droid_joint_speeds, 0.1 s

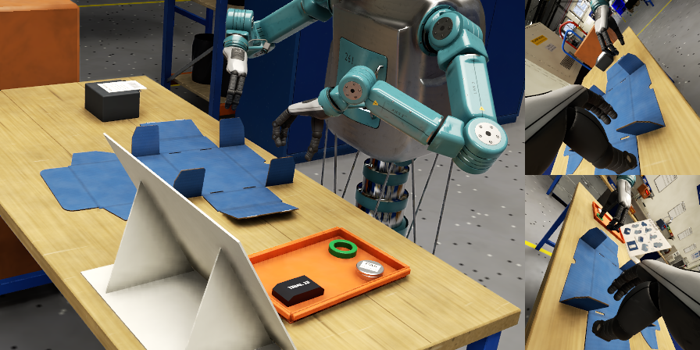R joints 31 49 -28 132 62 -69 -12, 422 -152 110, 19 6 -98, 43 89 14, 48, tips 15 16 125, 21 81 126, 4 79 125. L joints 35 52 -30 128 70 -65 -19, 432 165 111, 18 -8 -98, -37 92 -14, 61, tips 15 -5 125, 21 -81 126, 4 -81 125. Torso joints 269. Base. Camera 1393 1544 765, -49 -77 -40, -86 50 9

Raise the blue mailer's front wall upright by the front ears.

[-0.01, 0.08, -0.13, -0.03, 0.10, 0.39, -1.02, 0.67, 0.000, 0.016, 0.001, 0.000, -0.014, 0.001, 0.000, 0.000, 0.000, -0.10, 0.02, -0.07, -0.01, 0.06, 0.40, -1.07, 0.57, 0.000, -0.031, 0.001, 0.000, 0.036, 0.000, 0.000, 0.033, 0.000, 0.000, 0.000, 0.000, 0.00]
